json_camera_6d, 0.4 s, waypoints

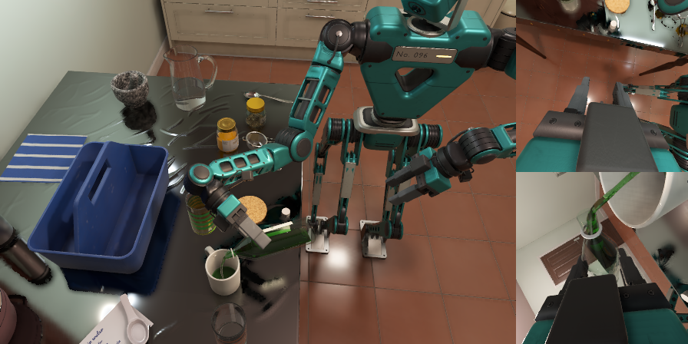R 8 161 828, 71 69 -12, -10 27 96, 57. L 330 46 879, -59 48 65, 10 -76 64, 45. Camera 874, 0 -65 -76
{"right": {"position": [0.008, 0.161, 0.828], "rotation": [-0.694, 0.671, -0.263, -0.101, 0.270, 0.957], "gripper": 0.057}, "left": {"position": [0.330, 0.046, 0.879], "rotation": [-0.803, -0.442, -0.400, 0.099, -0.761, 0.641], "gripper": 0.045}}

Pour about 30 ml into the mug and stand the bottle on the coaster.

{"right": {"position": [0.009, 0.174, 0.844], "rotation": [-0.718, 0.547, -0.432, -0.312, 0.302, 0.901], "gripper": 0.050}, "left": {"position": [0.331, 0.046, 0.879], "rotation": [-0.802, -0.446, -0.398, 0.105, -0.760, 0.642], "gripper": 0.045}}
